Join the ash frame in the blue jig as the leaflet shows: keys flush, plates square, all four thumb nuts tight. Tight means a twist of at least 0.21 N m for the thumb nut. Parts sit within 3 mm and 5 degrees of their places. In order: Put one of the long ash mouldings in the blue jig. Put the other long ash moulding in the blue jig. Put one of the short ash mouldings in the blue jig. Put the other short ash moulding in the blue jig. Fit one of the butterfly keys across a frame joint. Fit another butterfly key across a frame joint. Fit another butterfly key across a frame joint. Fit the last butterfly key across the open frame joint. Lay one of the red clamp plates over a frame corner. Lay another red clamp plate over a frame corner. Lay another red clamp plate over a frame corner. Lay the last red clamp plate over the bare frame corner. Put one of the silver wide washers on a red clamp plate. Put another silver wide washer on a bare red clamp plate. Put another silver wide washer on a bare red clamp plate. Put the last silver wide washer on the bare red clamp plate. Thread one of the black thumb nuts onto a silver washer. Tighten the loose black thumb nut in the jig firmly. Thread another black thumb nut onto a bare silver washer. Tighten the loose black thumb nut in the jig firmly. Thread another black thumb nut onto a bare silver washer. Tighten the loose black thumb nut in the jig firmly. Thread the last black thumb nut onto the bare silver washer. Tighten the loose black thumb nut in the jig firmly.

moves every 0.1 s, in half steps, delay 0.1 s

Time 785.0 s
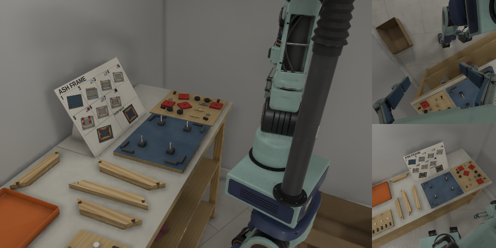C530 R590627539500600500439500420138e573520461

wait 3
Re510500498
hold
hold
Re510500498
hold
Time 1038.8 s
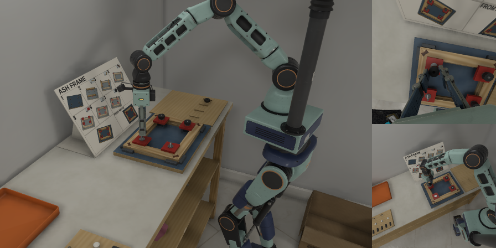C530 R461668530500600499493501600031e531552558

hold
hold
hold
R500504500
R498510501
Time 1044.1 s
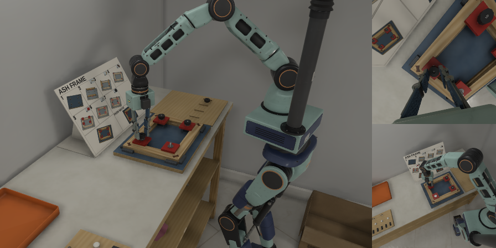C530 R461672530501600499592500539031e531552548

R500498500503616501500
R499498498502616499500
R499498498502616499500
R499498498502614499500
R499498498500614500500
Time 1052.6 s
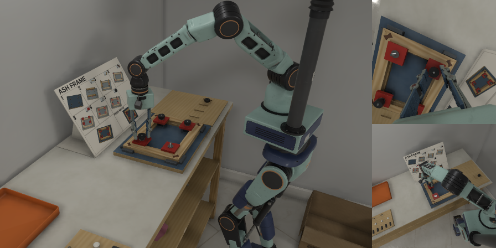C530 R461673530501600500414500449038e534555520

R500500500500384500500
R500500500500382500500
R501500502500382500500
R501500502500384500500e496494532
R500500500499384498500
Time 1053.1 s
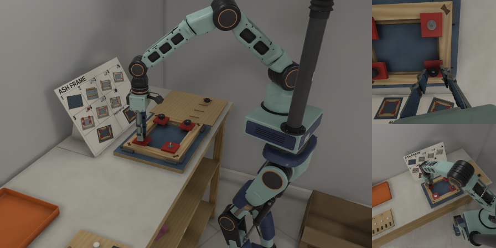C530 R461673530500600500508500400038e533552530

R500500500499384498500
R499500503498386501500
R501500502498384501500
R500502500500384500500
R500502500500382500500e495502530
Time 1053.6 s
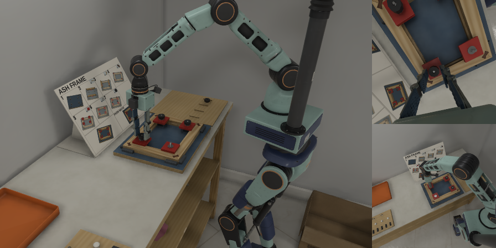C530 R461673530501600499593499464038e532551540

R500500500500384500500
R502500499500384500500
R501502502500384500500
R501502502499384498500
R500500500499384498500
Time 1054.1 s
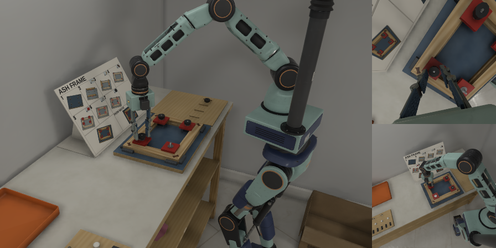C530 R461673530501600500573500568038e530553550

R500500500498392501500
R500500500498432501500
hold
R499500498500498500500
hold
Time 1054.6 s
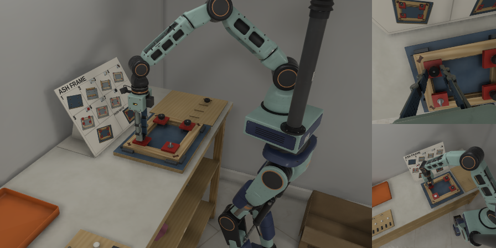C530 R461673529501600499529501596038e530554555

R501500502500508500487
R500500500500546500500
R499500498500588500500e505490465
R500500500500606500500
R500498500502608499500
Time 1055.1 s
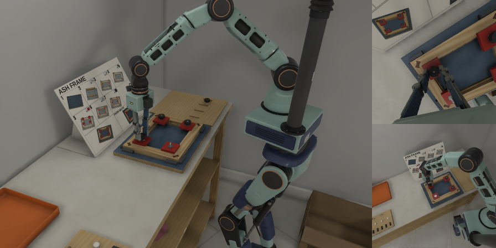C530 R461673530501600499575500566031e530552550

R499498498502608499494
R499498498500606500500
R499498498500608500500
R499498498502610499500
R499498498502608499500e505498459
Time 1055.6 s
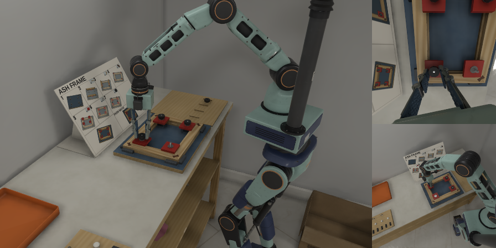C530 R461673530501600499595499469031e531551541

R499498498500608500500
R499498498500608500500
R499498498500608500500
R499498498500608500500
R498496496500608500500
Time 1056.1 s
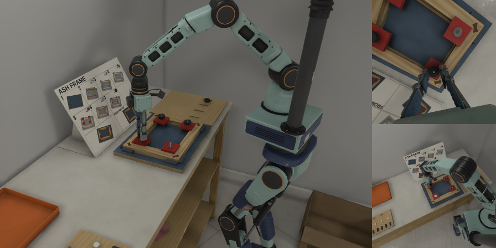C530 R461673530501600499522499402031e532552532

R498496496500606500500e505508459
R498496496500610500500
R500496496502608499500
R500496496502606499500
R500496496500606500500
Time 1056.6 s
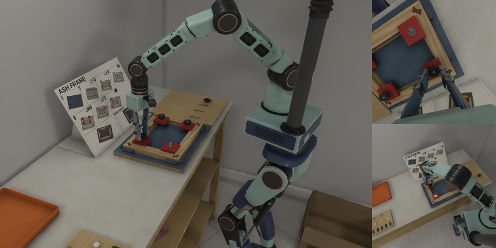C530 R461673530501600499428500431031e534554522

R500496496500610500500
R500496494500610500500
R500496494500608500500e504516462
R500496494500606500500
R500496494500608500500
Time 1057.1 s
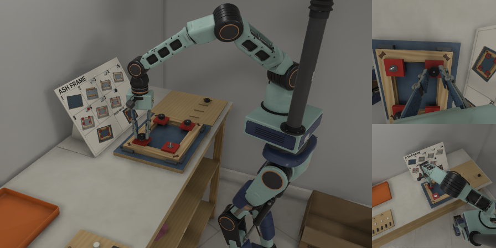C530 R461673530501600500404501528031e535558513

R500496494500606500500
R500496494500590500510
R500496494500512500507
R500496494498428501500e501488517
R502500504500390500500
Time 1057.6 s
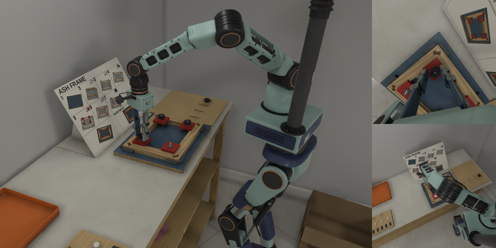C530 R461673529501600499418501557038e535560510

R502502504500382500500
R501500502500380500500
R501500502500382500500
R500500500500382500500
R500500500498386501500e496488532
